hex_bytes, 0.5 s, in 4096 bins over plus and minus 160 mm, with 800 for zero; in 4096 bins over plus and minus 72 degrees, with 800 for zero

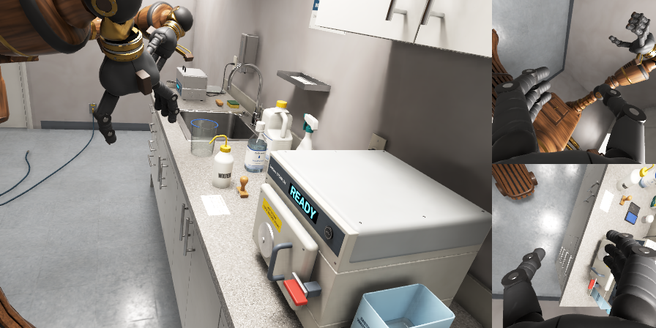R -170 216 604, 4 91 42, 69 -33 65, 96, tips 0 -57 146, 23 57 147, 0 57 147, -23 57 147. L -253 173 959, -24 50 -83, 32 -77 -55, 79, tips 0 50 146, 23 -46 147, 0 -46 147, -23 -46 147. Camera 626, 6 41 91, 99 -14 0

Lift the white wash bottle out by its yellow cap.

6EE7F2A046CA8D991930180078C7EE8008437FC8008437FC8008437FCD668FB86D43E7EB59D6238007EA8008008027FF8008027FF8008027FF
